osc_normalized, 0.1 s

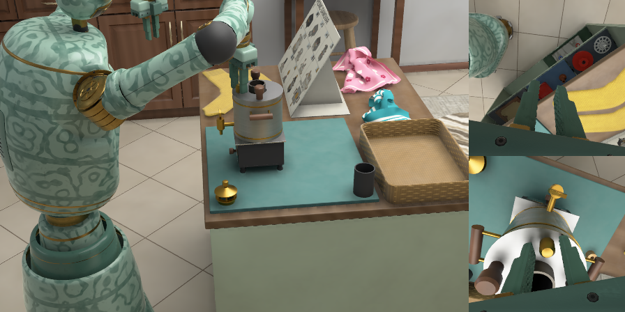R 488 -148 251, 1 3 -100, -18 98 3, 30. L 402 330 257, -1 0 -100, 95 32 -1, 19. Base. Camera -177 -1683 1024, 33 79 -51, 91 -41 -4

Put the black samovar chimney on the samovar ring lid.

[0.000, 0.009, 0.003, 0.000, 0.000, 0.000, 0.45, 0.000, 0.000, 0.000, 0.000, 0.000, 0.000, 0.65, 0.000, 0.000, 0.000]
